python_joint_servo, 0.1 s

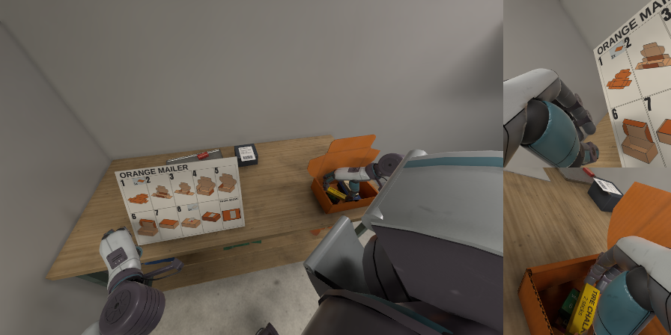R joints 108 134 -122 117 96 -34 -37, 211 -656 900, 0 0 -100, 99 16 0, 75, tips 22 9 153, 30 105 154, 6 105 154. L joints 40 44 -69 137 -33 -88 78, 535 93 982, 61 6 -79, -79 -7 -61, 13, tips 21 -42 153, 30 -75 154, 6 -75 154. Torso joints 543. Base. Head -42 45. Camera 123 -54 1524, 53 -47 -71, -67 -74 0
right.servo_j([1.887, 2.344, -2.138, 2.042, 1.677, -0.594, -0.650])
right.gripper.move(0.075)
right.move_thumb(0.022, 0.009, 0.153)
right.move_index(0.030, 0.105, 0.154)
right.move_middle(0.006, 0.105, 0.154)
left.servo_j([0.693, 0.766, -1.211, 2.387, -0.584, -1.538, 1.368])
left.gripper.move(0.013)
left.move_thumb(0.021, -0.042, 0.153)
left.move_index(0.030, -0.075, 0.154)
left.move_middle(0.006, -0.075, 0.154)
torso.move(0.543)
base.move(0.000, 0.000, 0.000)
head.move(-0.732, 0.784)

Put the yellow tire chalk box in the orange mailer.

right.gripper.move(0.077)
right.move_thumb(0.022, 0.008, 0.153)
right.move_index(0.030, 0.106, 0.154)
right.move_middle(0.006, 0.106, 0.154)
left.move_thumb(0.021, -0.041, 0.154)
head.move(-0.730, 0.784)
